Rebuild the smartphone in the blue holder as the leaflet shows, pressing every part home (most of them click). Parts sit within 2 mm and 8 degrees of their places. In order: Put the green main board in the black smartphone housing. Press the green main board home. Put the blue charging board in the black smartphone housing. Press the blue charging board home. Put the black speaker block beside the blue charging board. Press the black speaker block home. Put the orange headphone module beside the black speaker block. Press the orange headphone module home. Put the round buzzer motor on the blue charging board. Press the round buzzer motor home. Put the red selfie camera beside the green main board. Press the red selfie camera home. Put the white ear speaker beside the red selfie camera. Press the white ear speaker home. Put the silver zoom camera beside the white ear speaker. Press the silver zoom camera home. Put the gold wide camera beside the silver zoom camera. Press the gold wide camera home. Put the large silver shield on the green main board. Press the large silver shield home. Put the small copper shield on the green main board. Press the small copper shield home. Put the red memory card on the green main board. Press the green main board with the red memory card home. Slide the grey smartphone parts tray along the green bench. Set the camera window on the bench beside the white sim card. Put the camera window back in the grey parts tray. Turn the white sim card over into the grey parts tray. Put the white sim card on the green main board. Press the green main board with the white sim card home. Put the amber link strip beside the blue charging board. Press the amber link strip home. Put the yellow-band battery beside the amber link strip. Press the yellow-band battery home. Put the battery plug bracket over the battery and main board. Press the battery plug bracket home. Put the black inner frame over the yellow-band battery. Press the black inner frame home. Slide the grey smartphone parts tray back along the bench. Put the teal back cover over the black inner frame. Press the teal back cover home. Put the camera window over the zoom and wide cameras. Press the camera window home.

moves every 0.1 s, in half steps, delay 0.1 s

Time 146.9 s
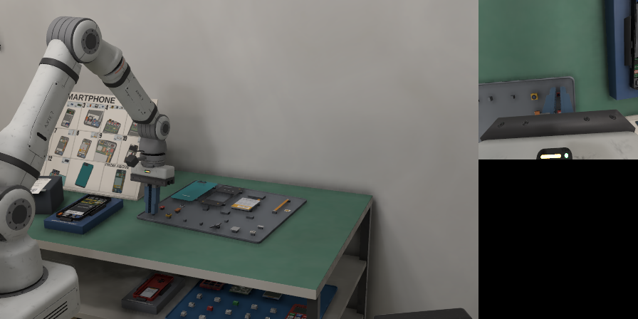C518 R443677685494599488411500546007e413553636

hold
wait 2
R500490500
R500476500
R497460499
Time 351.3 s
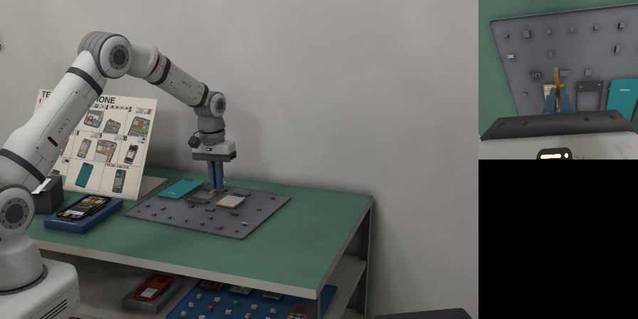C518 R481664696508600498410508544007e425559636

R392498477495498496500
R392498477497498495500
R390498478497498495500
R390498478497498495500
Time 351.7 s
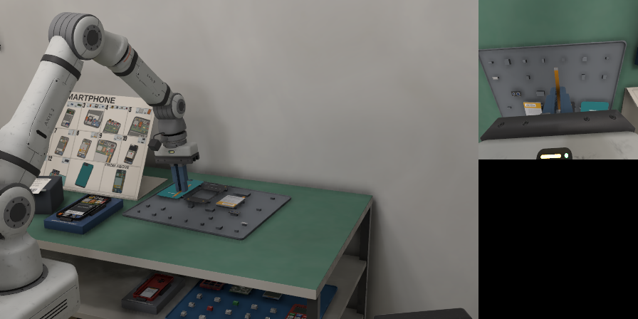C518 R461664692512599496410513542007e415551632

R393500478497498495500
R392500477497498495500
R392500477495498496500
R392500477496498498500
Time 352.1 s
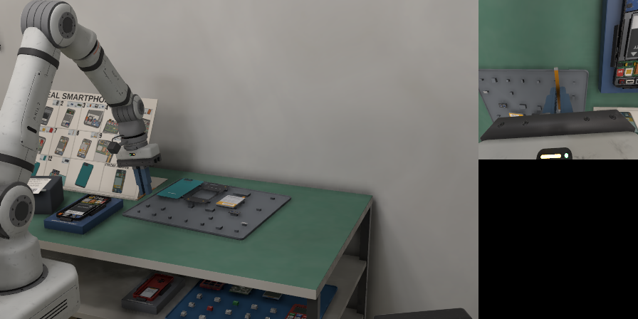C518 R434664686517598493410519540007e398543627

R393500478498498497500
R395500477497498495500
R401506480497498495500
R417512483496498498500
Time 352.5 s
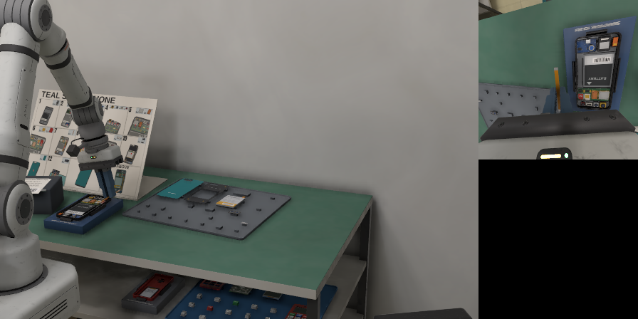C518 R411664681522597492411523539007e388539624

R446522488497498499500
R474530495
R492528498
R498520501
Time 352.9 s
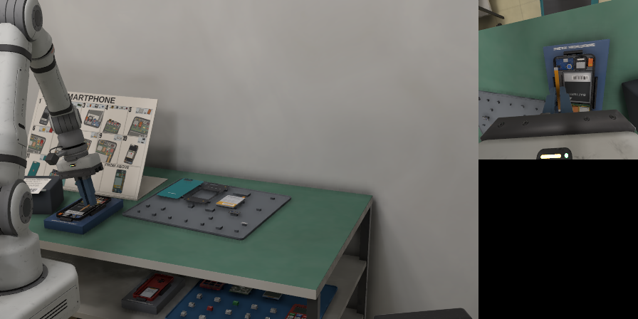C518 R404669680522597491410524537007e385540626

hold
hold
R500500500
hold
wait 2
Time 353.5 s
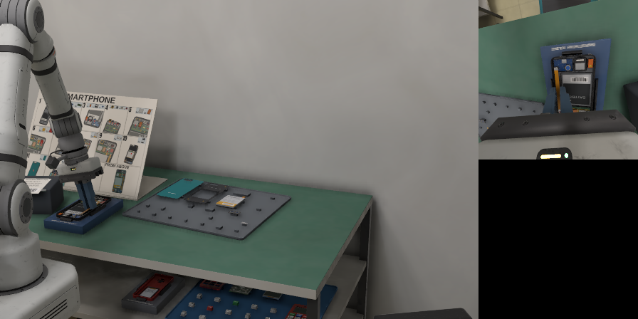C518 R404671680522597491410524537007e385541628

hold
hold
R500502500
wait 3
R500498500500500500504
hold
R500498500
R499496498
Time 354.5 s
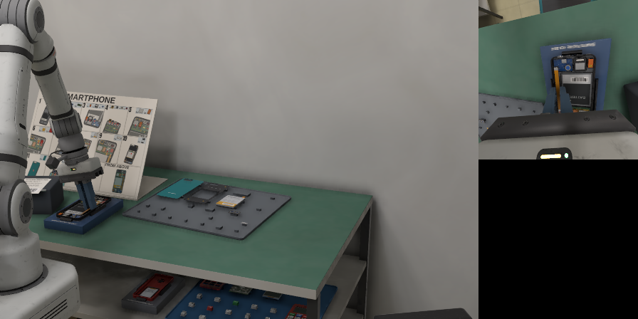C518 R404671680522597491410524537011e385541628

R499494498
R500496500
hold
hold
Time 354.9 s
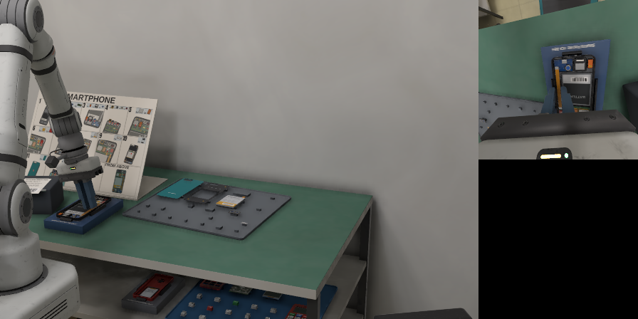C518 R404670680522597491410524537011e385541628

hold
R500498500500500500489
hold
R500496500500490504500
R500496500499480510500
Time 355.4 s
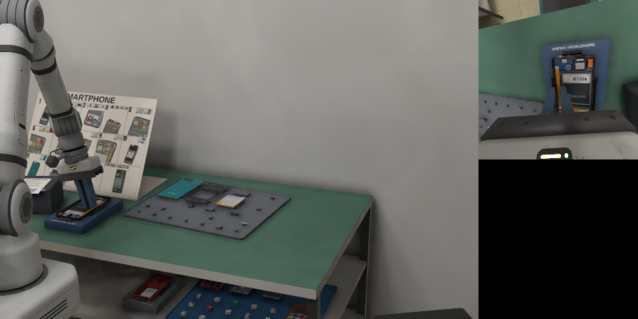C518 R404670680522597491410524537000e385541627

R500498500500464516500
R498500501500448523500
R497498499503436528500
R498498501508432528500
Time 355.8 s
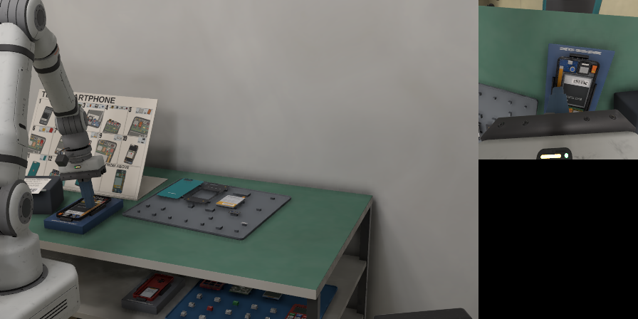C518 R403670680512599495402513513000e387540625

R498498501511430526500
R497500502514428527500
R497500502517428525500
R498500501521428523500
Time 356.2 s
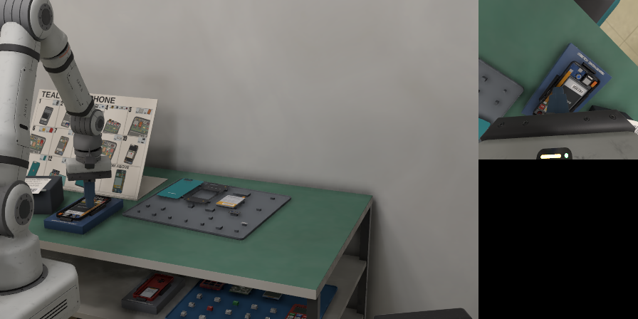C518 R403670681491600504408494462000e392539622

R497498499525430522500
R496500500528434518500
R497500502528442516500
R498500501522456513500
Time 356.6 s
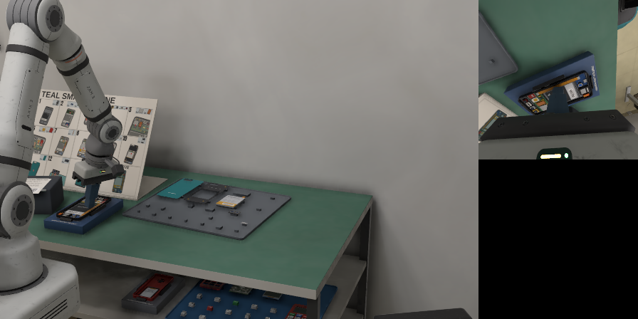C518 R402670681470594513445494417000e398540622

R500502500514470508500
R498504501509484504500
R498506501
R499508498
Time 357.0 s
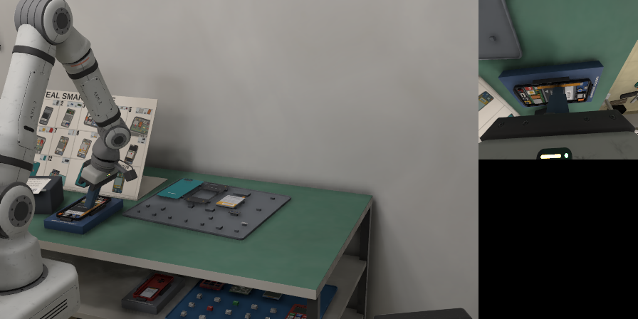C518 R402670681462591516461500408000e400541623

R502508499
R500510500
R500512500
R499512498
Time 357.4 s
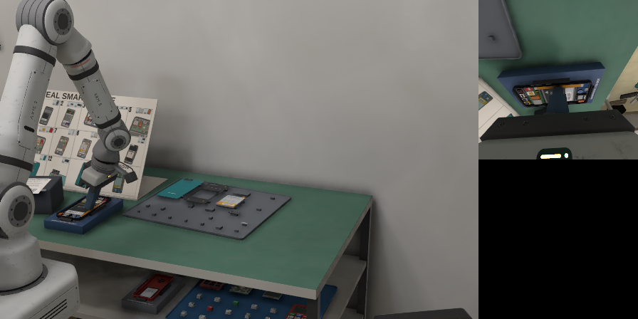C518 R402671681462591517461501408000e401541624

hold
hold
R499498498
R502486499
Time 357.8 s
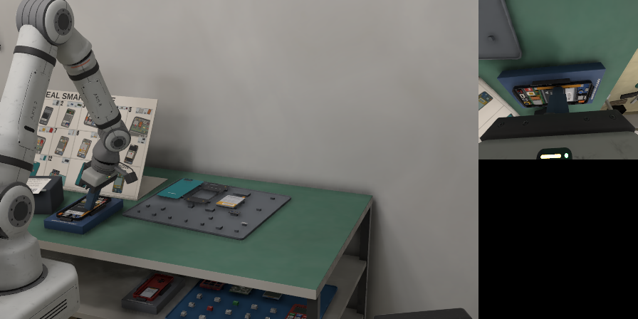C518 R402671681462591517461501408000e401541624

R504474500
R514470503499500498540
R540478511497500495540
R570488518495502491540
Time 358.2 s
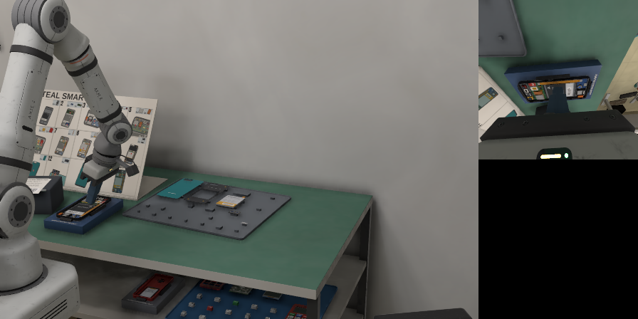C518 R406666682464592516461500408000e400540621

R589494523494502490540
R597498525495502489540
R598500527495502489540
R601500528494502487540
